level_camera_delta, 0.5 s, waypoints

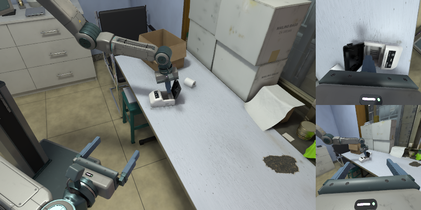R -112 466 347, 39 8 92, 92 -1 -39, 110. L 59 688 892, 15 99 3, -97 15 -16, 0. Camera 762, 0 66 75, 100 0 0

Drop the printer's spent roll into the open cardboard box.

R500500500500500500500 L502544500500500500500
